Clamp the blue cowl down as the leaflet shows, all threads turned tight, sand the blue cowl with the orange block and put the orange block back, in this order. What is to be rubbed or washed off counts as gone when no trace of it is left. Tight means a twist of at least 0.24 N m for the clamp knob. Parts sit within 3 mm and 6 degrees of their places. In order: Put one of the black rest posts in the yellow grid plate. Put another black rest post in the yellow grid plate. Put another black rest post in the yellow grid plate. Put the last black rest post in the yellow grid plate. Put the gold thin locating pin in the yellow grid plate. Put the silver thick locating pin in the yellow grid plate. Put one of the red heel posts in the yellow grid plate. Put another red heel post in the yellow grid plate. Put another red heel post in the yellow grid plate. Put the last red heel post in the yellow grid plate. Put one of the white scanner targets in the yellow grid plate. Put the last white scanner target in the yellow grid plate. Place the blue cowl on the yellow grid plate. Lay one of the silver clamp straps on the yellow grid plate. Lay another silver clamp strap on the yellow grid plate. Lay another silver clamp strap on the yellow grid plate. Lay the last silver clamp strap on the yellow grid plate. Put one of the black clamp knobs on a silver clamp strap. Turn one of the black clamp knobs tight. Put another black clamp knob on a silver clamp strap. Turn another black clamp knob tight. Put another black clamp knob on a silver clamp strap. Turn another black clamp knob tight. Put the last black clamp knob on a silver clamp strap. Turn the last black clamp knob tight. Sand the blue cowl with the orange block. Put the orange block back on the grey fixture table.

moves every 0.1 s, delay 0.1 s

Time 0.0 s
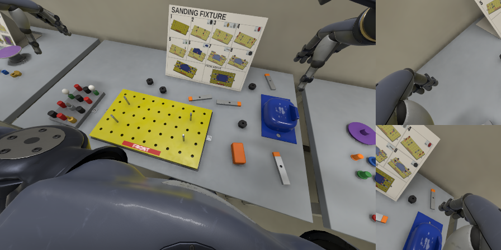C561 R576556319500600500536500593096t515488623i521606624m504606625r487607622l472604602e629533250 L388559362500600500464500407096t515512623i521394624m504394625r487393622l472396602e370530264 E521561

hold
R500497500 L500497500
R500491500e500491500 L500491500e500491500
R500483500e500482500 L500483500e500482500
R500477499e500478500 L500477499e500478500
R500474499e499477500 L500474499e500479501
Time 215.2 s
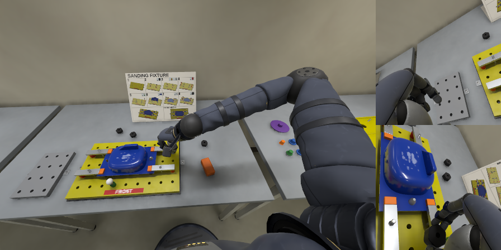C546 R477618320501600500411500546029t515527624i523570626m506570625r490542556l478542551e575543325 L369574275500600500532500405020t515477624i515429625m506457574r490460566l479461560e375550176 E486546

R479504470500482501500e476497504
R485510479499486500500e484504504
R492515489499491500500e491509503
R497511496
hold
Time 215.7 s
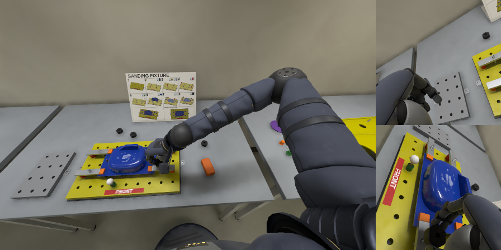C546 R471623312500600500404500529029t515527624i523570626m506570625r490542556l478542551e567545326 L369574275500600500532500405020t515477624i515429625m506457574r490460566l479461560e375549176 E486546

hold
hold
R501500499
R502502499501500500500
R502504499503500500500
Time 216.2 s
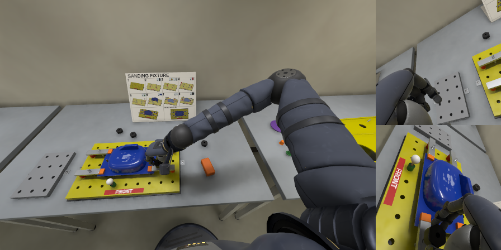C546 R472624311500600500404500529029t515527624i523570626m506570625r490542556l478542551e567545327 L369574275500600500532500405020t515477624i515429625m506457574r490460566l479461560e375550176 E486546

R502505500
R501505500
R500506500
R500506500
hold
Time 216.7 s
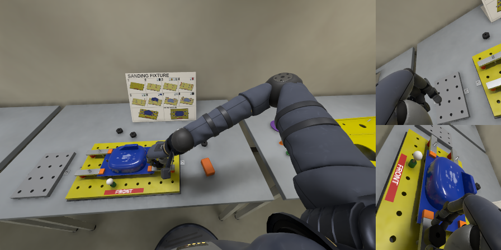C546 R472627311500600502404499529029t515527624i523570626m506570625r490542556l478542551e567548327 L369574275500600500532500405020t515477624i515429625m506457574r490460566l479461560e375550176 E486546

hold
hold
R500502500
R500504500t501510498i500494499m500494498
Rt500504499i500498499m500498499
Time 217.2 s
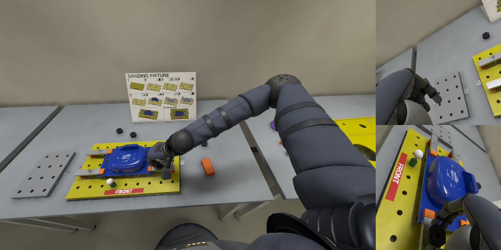C546 R472628311500600502404499529029t515526624i524570626m506570625r490542556l478542551e567549327 L369574275500600500532500405020t515477624i515429625m506457574r490460566l479461560e375550176 E486546

Rt500499500i500501500m500501500
Rt500498500i499503500m500502500
Rt500497500i499504500m500503500
Rt500497500i500504500m500504500
Rt500497500i500502500
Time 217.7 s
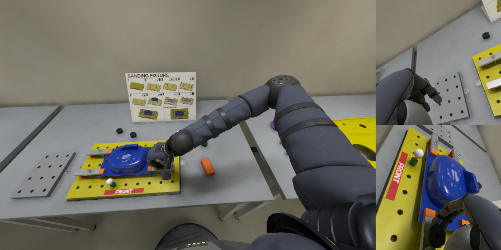C546 R472628311500600502404499529036t515523624i523574626m506574625r490542556l478542551e567550327 L369574275500600500532500405020t515477624i515429625m506457574r490460566l479461560e375550176 E486546

Rt500497500m500501500r500500503l500499503
Rr500499504
R501500500499500500500t500498500m500499500r500498507l501498506
R503500502498500500500l501499504
R507500507498500500500r500500504l500500503
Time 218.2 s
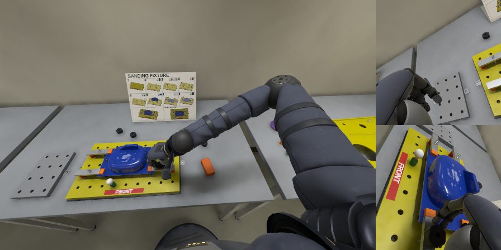C546 R472628312500600501404500529040t515520624i523575626m506575625r490541562l478540556e567549327 L369574275500600500532500405020t515477624i515429625m506457574r490460566l479461560e375550176 E486546

R512500512r500500502l500500502
R515500512i500498500r500500502
R515500509i500494499
R515500503i500492499l501500501
R514500496i500490499r500500501
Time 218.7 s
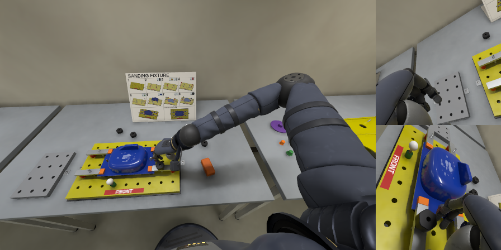C546 R480628317500600500404500529043t515520624i523580626m506574625r490541565l479540559e575547325 L369574275500600500532500405020t515477624i515429625m506457574r490460566l479461560e375549175 E486546

R511500489i500489499
R508500483i500489499e506499499
R504500477i501490498e500502500
R498500473i502497499
R493500476i503504501
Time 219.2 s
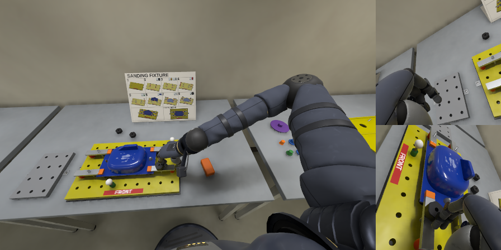C546 R482627310500600501405499530033t515520624i523566623m504569624r490541566l479540559e577549325 L369574275500600500532500405020t515477624i515429625m506457574r490460566l479461560e374550176 E486546

R489502476i502506501
R485503479i501506501m502509502
R482504487i500505501m502514504
R482504496m502516505
R484504504m502515504
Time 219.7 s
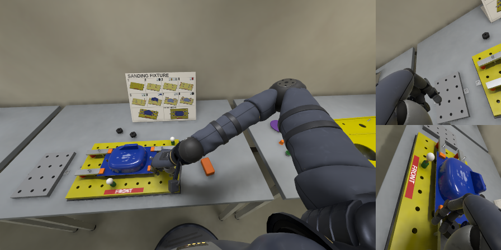C546 R476627303500600500404500529039t515520624i524574625m507574625r490541566l479540559e569552327 L369574275500600500532500405020t515477624i515429625m506457574r490460566l479461560e375550176 E486546

R489502510m501509502
R494500513m499500500
R500499516m499495499e501491499
R504499518m499493498l500499501 Le500500500
R507499520
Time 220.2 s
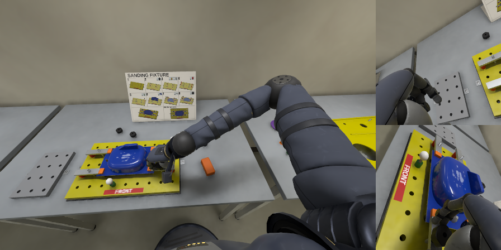C546 R473627310500600500404500528042t515519624i524574625m507579626r490541566l479539559e568548327 L369573275500600500532500405020t515477624i515429625m506457574r490460566l479461560e375549176 E486546

R510500518m499494499
R513501515m499495499
R515500510i498494499m500499500
R515500503i498491499
R514501496i498490499
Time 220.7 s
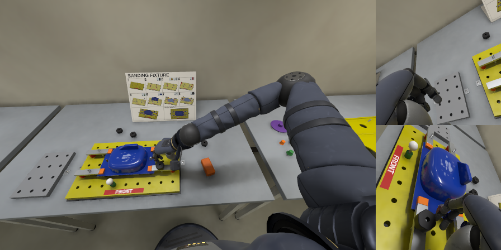C546 R480627317500600500404500529042t515519624i523580626m506574625r490541566l479539560e575547325 L369574275500600500532500405020t515477624i515429625m506457574r490460566l479461560e375549175 E486546

R511500489i499489499
R509500483i500489499
R504500479
R498500475
R493500477i502504501
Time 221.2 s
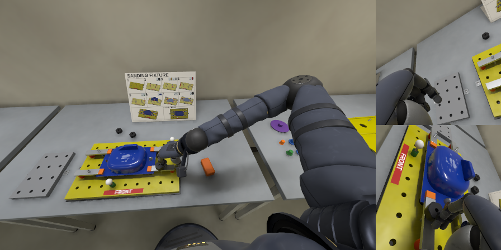C546 R482627311500600501405500530034t515519624i522566624m505572624r490541566l479539560e577549324 L369574275500600500532500405020t515477624i515429625m506457574r490460566l479461560e374549176 E486546

R489501476i502506501m501503501
R486503479i502506501m502509503
R483504486i501505500m502513504e477503505
R483504495i500503500m502515505e478501504
R484503503m501515504
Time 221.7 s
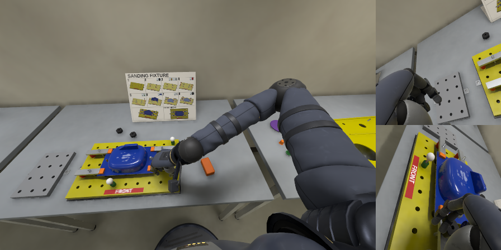C546 R475628303500600500404500529041t515520624i524574625m507576626r490541566l479539560e569552327 L369574275500600500532500405020t515477624i515429625m506457574r490460566l479461560e375549176 E486546

R488501509m500509502
R494500514m499501500
R500499517m499495499
R505499518m499493498
R508500519
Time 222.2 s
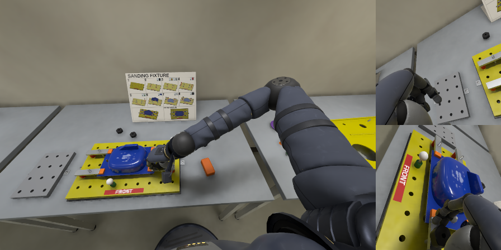C546 R474628311500600500404500528043t515519624i524576625m506578626r490541566l479539560e569550327 L369574275500600500532500405020t515477624i515429625m506457574r490460566l479461560e375549176 E486546

R509500518m500494498
R507500511m500495499
R504501504i498494500m500499500
Ri498493500
Ri499492500
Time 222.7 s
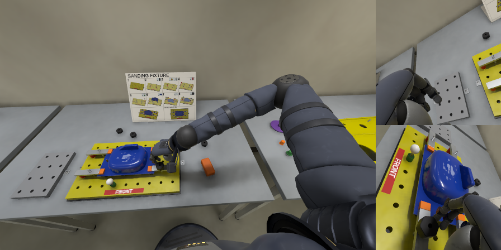C546 R475628315500600500404500528042t515519624i524579626m506574625r490541566l479539560e571549326 L369574275500600500532500405020t515477624i515429625m506457574r490460566l479461560e375549176 E486546

R503500500i499491499
R508501503i499491499
R513501504i499490498
R515500501i499489498e512494497
R514500496i500489498
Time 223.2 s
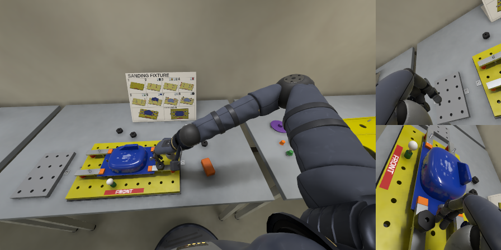C546 R479628317500600500404500529040t515519624i523576625m506574625r490541566l479539560e575547325 L369574275500600500532500405020t515477624i515429625m506457574r490460566l479461560e375549175 E486546

R511500489i500491499
R508500483
R503500478i502498500
R499501477i502503501
R494501479i502507502
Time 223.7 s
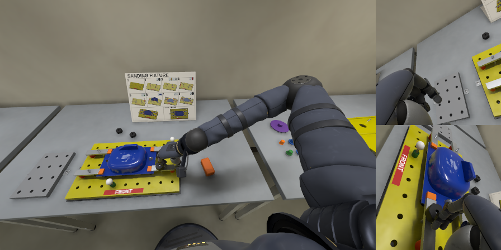C546 R482627309500600501405500530033t515520624i523566624m505569623r490541566l479539560e578549324 L369574275500600500532500405020t515477624i515429625m506457574r490460566l479461560e374549176 E486546

R490501477i502507501m501504501
R486503480i501506501m502509503
R483503487i500504500m502512504
R483503495m502514505
R484503503m501514504e482499503
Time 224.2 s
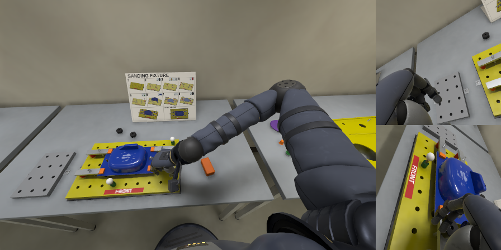C546 R476627303500600500404500529039t515520624i524574625m507574625r490541566l479539560e570553327 L369574275500600500532500405020t515477624i515429625m506457574r490460566l479461560e375549176 E486546

R489502510m501508502e489494502
R494500514m500501500
R500499516m499495499
R505499518m499494498
R507500519m499494498
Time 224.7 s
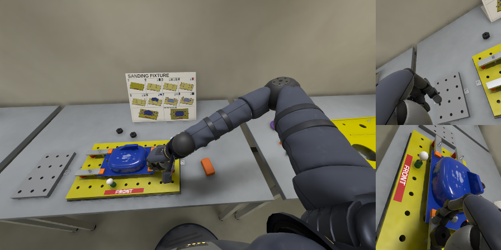C546 R473628310500600500404500528043t515519624i524575625m507579626r490541566l479539560e569550327 L369574275500600500532500405020t515477624i515429625m506457574r490460566l479461560e375549176 E486546

R509500518
R513501515i498497500m499495499
R516501510i498494500m500499500
R517500504i498492499
R516500498i499490499
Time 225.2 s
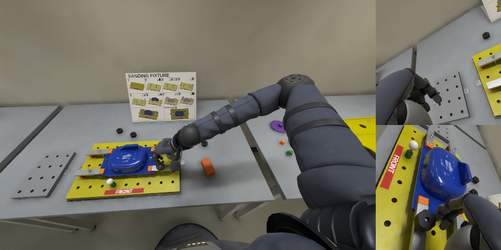C546 R479628317500600500404500529042t515519624i523580626m506573625r490541566l479539560e576548325 L369574275500600500532500405020t515477624i515429625m506457574r490460566l479461560e375549175 E486546

R514500491i500490499
R511500485i500492499m500501500
R506500479
R500501475i501501500e496504502
R494500476i501504501e490505504
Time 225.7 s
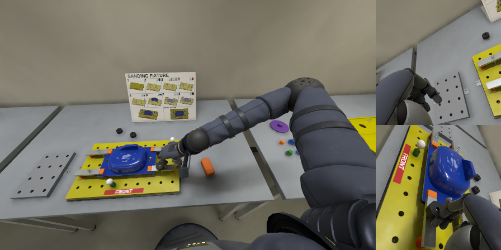C546 R483628308500600501404500529036t515519624i523570624m505571624r490541566l479539560e579550324 L369574275500600500532500405020t515477624i515429625m506457574r490460566l479461560e375550176 E486546

R489501477i501505501m501502501
R484502482m501506502
R480502489m501508503
R480502499m501509503
R484501506m500507502
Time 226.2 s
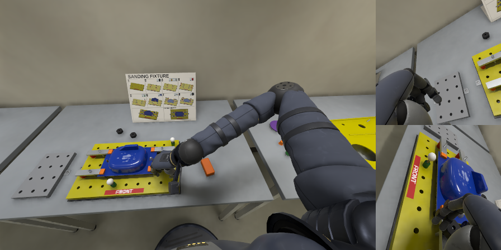C546 R475629303500600500404500529041t515520624i524574625m507576626r490541566l479539560e570554327 L369575275500600500532500405020t515477624i515429625m506457574r490460566l479461560e375549175 E486546

R490500510m500501500
R494499514m499498499
R500499517
R504500519m499497499e507490499
R500503514m499495499 Le499505501
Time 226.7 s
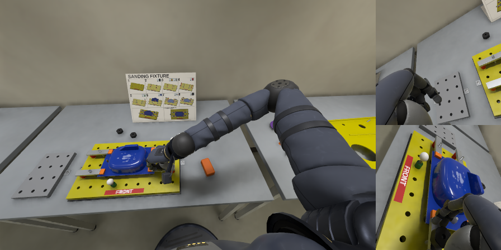C546 R473629310500600500404500528042t515520624i524574625m506578626r490541566l479539560e569552327 L369575275500600500532500405020t515477624i515429625m506457574r490460566l479461560e375549176 E486546

R495505507
R495503502m500496499
Rm501500500
hold
Rm500502501
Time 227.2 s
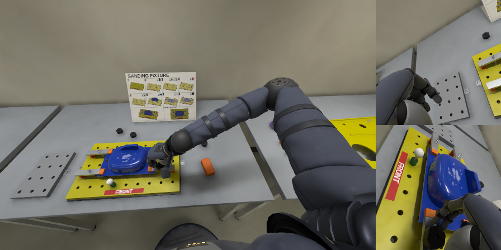C546 R471629312500600500404500529040t515519624i524574625m507574625r490541566l479539560e567551327 L369574275500600500532500405020t515477624i515429625m506457574r490460566l479461560e375550176 E486546

R501500500500502500500m500501500
R500500500500516500500t500504500i500497500m500498500l500501499
R500500500500529500500t500500501i500499500m500499500l500501500
R500500500500522500500t500505500i500497500m500497500l500500499
R500499500t500499500i500501500m499500500l500500501
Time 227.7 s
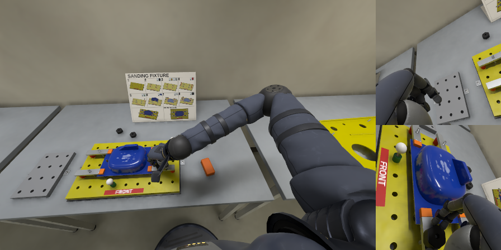C546 R471629312500600500417500555035t515522625i524572625m506572625r490541566l478539559e565558327 L369574275500600500532500405020t515477624i515429625m506457574r490460566l479461560e375550176 E486546

Rm500501500e496497500
Rt500500499i500496500m500496500
R500500500500500500500t500501500i500488500m500488500
Rt500500501i500488500
Rt501509499i499497499m500498499l501500499
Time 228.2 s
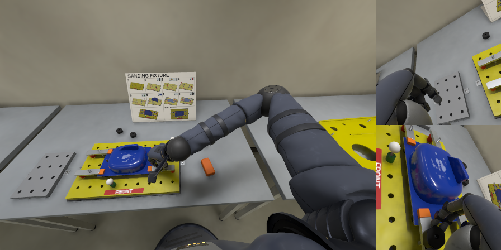C546 R471629312500600500417500556031t515520625i525566626m506566626r490541566l478539560e564557327 L369574275500600500532500405020t515477624i515429625m506457574r490460566l479461560e375550176 E486546

R501501499500500500500t502524494i498494497m500495496r500500497l501500497
Rt504536488i498489495m500490494
Rt504534488i498486495m499488494r500500497
R500500500t504534488i498483495m499484494r500500497l501500497
Rt504530490i498484495m499485494
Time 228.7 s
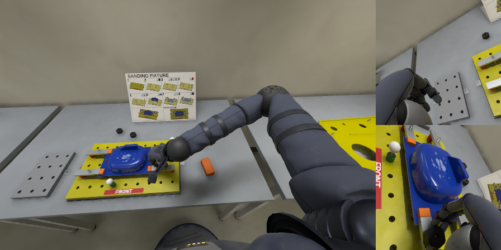C546 R471629312500600500417500556028t514525624i524568625m506568625r490540562l479539557e564557327 L369574275500600500532500405020t515477624i515429625m506457574r490460566l479461560e375550176 E486546

Rt504531489i498483495m500485494r500500497
Rt503525492i498487496m500489496r500500497l500500498
Rt503524493i498488497l500500498
Rr500501497l500500498e492483502
Rl500501498e485468501
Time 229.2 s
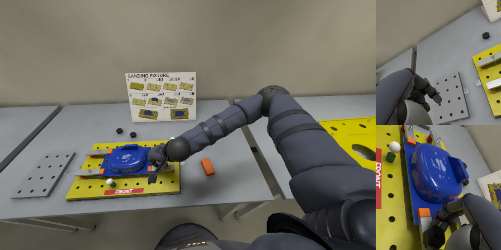C546 R471629312500600500417500556028t514525624i524568625m506568625r490541558l479539553e563554327 L369574275500600500532500405020t515477624i515429625m506457574r490460566l479461560e374550176 E486546

Re481463499
Re481464498 Le502497500
Rt504526492i498487496r499501499l500501499e478465495
Rt504524492e479466494
Rl500501499e476468491
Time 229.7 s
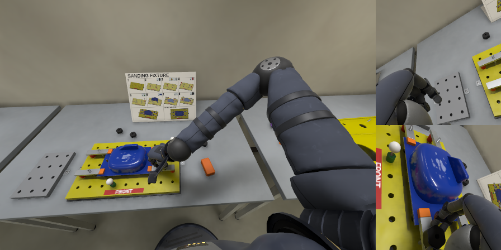C546 R471629312500600500417500556028t515525624i524568625m506568625r490542556l478541551e553534326 L369574275500600500532500405020t515477624i515429625m506457574r490460566l479461560e375549176 E486546

Rr500502499e476470490
R500500500500506499500t504528491i498486496m500488496e479481492
R500500500500516500500t503525492i498487496m500489496
R500500500500521500500t504528491i498486496m500488495e486505499
R500500500500523500500t505531489i498485495m499486494
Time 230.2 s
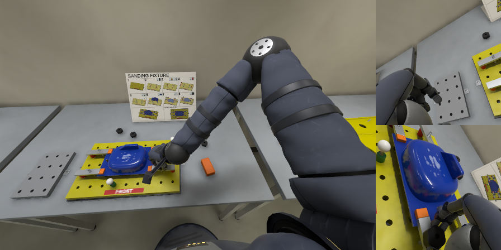C546 R471629312500600500432500574028t514525624i524567625m507568625r490543556l478542551e543527323 L369574275500600500532500405020t515477624i515429625m506457574r490460566l479461560e375549176 E486546

R500500500500523500500t505532488i498484495m499485494
R500500500500523499500t506534488i498483495m499484494e483506499
R500500500500523499500t506531490i498485496m499486495
R500500500500523500500t507534487i497483495m499484494e481506497
R501500500500522500500
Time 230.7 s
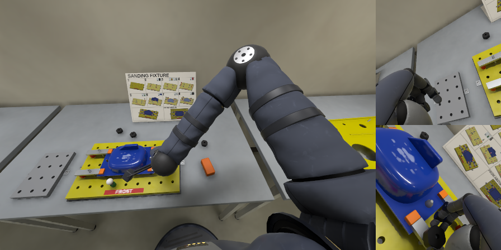C546 R471629312500600499466500594028t513525624i524567625m506568625r490543556l478542551e534531322 L369574275500600500532500405020t515477624i515429625m506457574r490460566l479461560e375549176 E486546

R501501500500522499500
R501501500500523499500
R501500500500523500500e483507495
R501500500500523500500
R501500500500523500500
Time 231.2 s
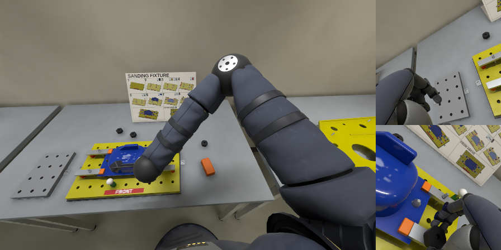C546 R471629312500600500513500599028t512525624i524567625m506568625r490543556l478542551e526535321 L369574275500600500532500405020t515477624i515429625m506457574r490460566l479461560e375549176 E486546

R502500500500523500500
R502500500500523500500
R502500500500523499500
R502500500500523499500t511534487m500483493e490508497
R502500499499520500500
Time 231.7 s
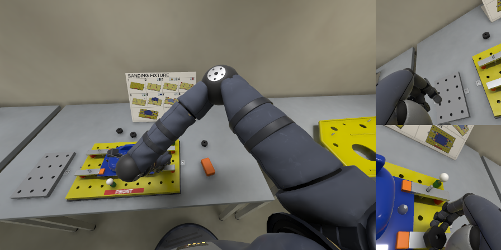C546 R471629312500600500549500587027t509526624i524566625m506568625r490543556l478542551e520541319 L369574275500600500532500405020t515477624i515429625m506457574r490460566l479461560e375549176 E486546

R502500499499514500500t514533487
R502500499500509500500
R501500500500496500500
Rt516534487
hold
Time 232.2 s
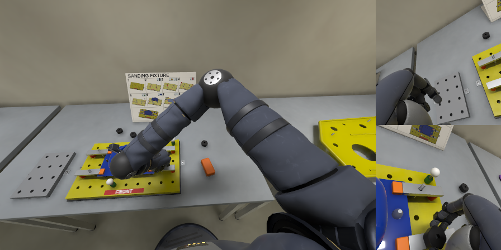C546 R471629312500600500555500583027t511526624i525566625m507568625r490543556l478542551e520542319 L369574275500600500532500405020t515477624i515429625m506457574r490460566l479461560e375549176 E486546

R501500500
hold
R501500500500504500500
R501500500500511500500e501513502
R501500500500516500500t515534486e503524504
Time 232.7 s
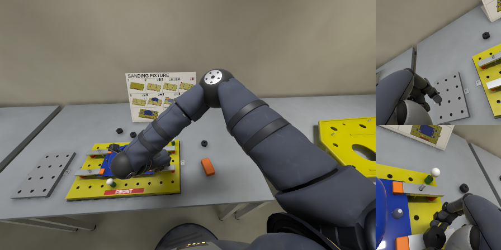C546 R471629312500600500563500578027t512526624i525566625m507568625r490543556l478542551e520544320 L369574275500600500532500405020t515477624i515429625m506457574r490460566l479461560e375549176 E486546

R501499500500517500500e504527504
R501500500500513500500
R501500499500507500500
hold
hold
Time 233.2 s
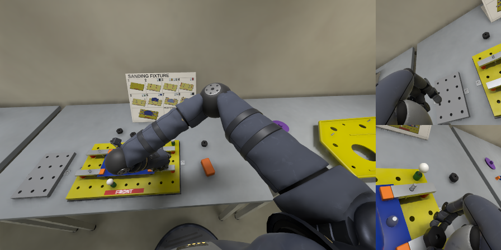C546 R471629312500600500573500568027t513526624i525566625m507569625r490543556l478542551e521552320 L369575275500600500532500405020t515477624i515429625m506457574r490460566l479461560e375549175 E486546

hold
R501499499500500501500t508518495i498492498m499491497e503506502
R501499499500498501500t500501500i500500501m500499500e505509502
R501499499500497500500t500499500i500502500m500501500e505509502
R501499500500496500500t500497500i500502500m500502500e505508502
R500499500500496500500t501497499i500503499m500504499e505506502
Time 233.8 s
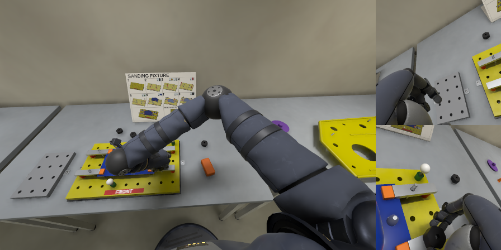C546 R471629312500600500570500572031t513523624i525568626m507570626r490543556l478542551e523556321 L369575275500600500532500405020t515477624i515429625m506457574r490460566l479461560e375549175 E486546

R500497500500496500500t500500499i500500499m500501500e505504502
R502489501500497500500t501492500i499508500m500508500r500499502l500499501e508505503
R506482504500497500500t501494501m500505500r500498506l501498505e513501505
R518486514500494500500i499507500r500498504l500499504e522483509
R530494523500490500500r500497504l501499506e535474511
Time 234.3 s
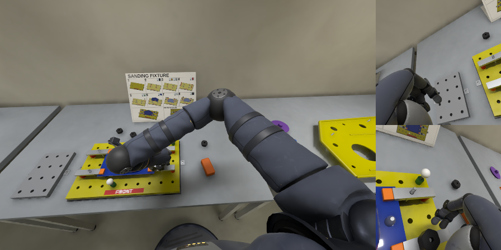C546 R473624313500600500564500577046t514516624i524576626m507577625r490542559l478540553e529554324 L369574275500600500532500405020t515477624i515429625m506457574r490460566l479461560e375549176 E486546

R536501528500488500500t501500500r500498504
R538505529500488500500l501499504
R539507530500488500500l500500502
R538508530500488500500r500500502e550491502
R538508529500488500500l500500501e549492498
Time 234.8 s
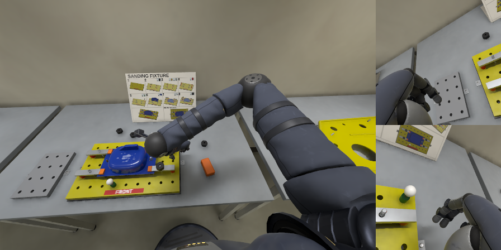C546 R494626329500600500545500589047t515516624i524577625m507577625r490539564l479539559e556547328 L369574275500600500532500405020t515477624i515429625m506457574r490460566l479461560e375549175 E486546

R538509529500488500500e550494495
R538510529500488500500r500501501e550496492
R538510529500488500500e548497489
R536512528500488500500e545500487
R533513526501489501500e543508485
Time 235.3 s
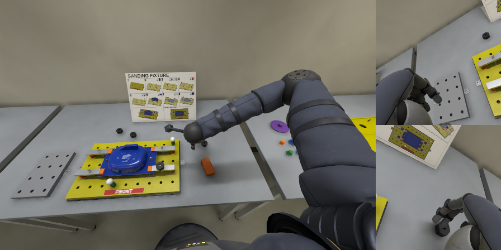C546 R514631345500600499523501597047t515516624i524577625m507577625r490540566l479539560e582545323 L369574275500600500532500405020t515477624i515429625m506457574r490460566l479461560e375549176 E486546

R526514520501491501500e533514487
R518515513500493500500e521514491
R508509506e509507496
R502503502
R500500500501500500500
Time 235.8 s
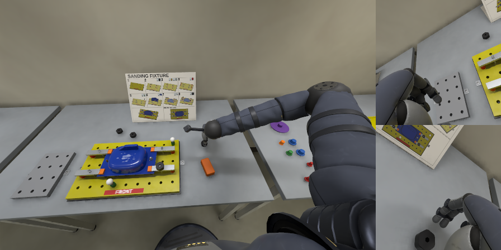C546 R525637353500600499510501599047t515516624i524577625m507577625r490540566l479539560e593550318 L369574275500600500532500405020t515477624i515429625m506457574r490460566l479461560e375549175 E486546

hold
hold
R500508499
R499516499t500504500i500496500m500496500
R499517500i500499500m499498500
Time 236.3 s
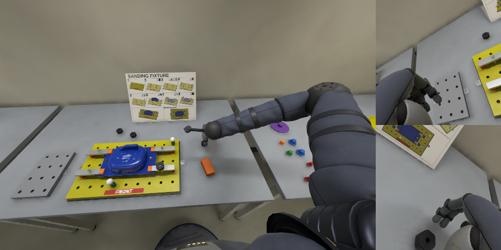C546 R525640353500600500510500599047t515516624i524577625m507577625r490540566l479539560e592552319 L369574275500600500532500405020t515477624i515429625m506457574r490460566l479461560e375549176 E486546

R499514500t501509499i499496500m499496499r500500498l500500498
R500508499t500501500i500499500m500499500r499500500l501500500
Rt500506499i500496499m500496499r500500499l500500499
R500500500t500498500i500499500m500499500r500500501l500500501
Rt500503500i500498500m500499500l500500499
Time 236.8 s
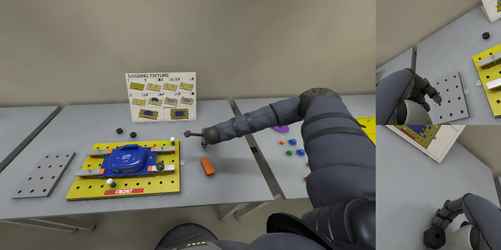C546 R524645353500600500510500599034t515523624i524572625m506572624r490540565l479539559e591555319 L369574275500600500532500405020t515477624i515429625m506457574r490460566l479461560e375549176 E486546

Rt500501501m500498501l500500501
Rt500509501i500490501m500490501
Rt500503500i500498500m500498500
Rt500509497i499496499m500497498r500500498l501500498
Rt501516495i499496498m500496497r500500497
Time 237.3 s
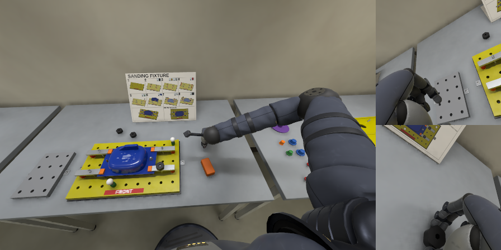C546 R524645353500600500510500599031t515524625i524570626m506570625r490540566l478539559e591555319 L369574275500600500532500405020t515477624i515429625m506457574r490460566l479461560e375549176 E486546

R500499500500499500500m500494498
R498489499500497500500i499492498m500492497r500500497l501500497e501491500
R493479498500495500500m500492498r500500497e501485500 Le500499501
R482476495500491500500e495484502
R471477491500486500500r500500497l500500498
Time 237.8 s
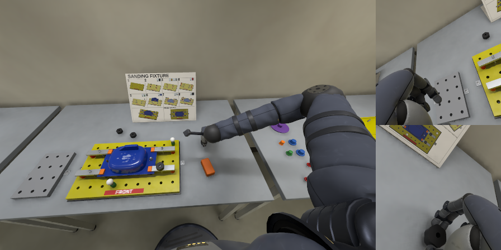C546 R520638352500600500502500600029t515526624i524570625m506570625r490540561l479539555e590550320 L369575275500600500532500405020t515477624i515429625m506457574r490460566l479461560e375550176 E486546

R464478489499484500500
R462480489499483500500r500501497l500500498
R462481489500483500500e478486507
R462483488500484500500r500501498l500501498
R461483488500483500500
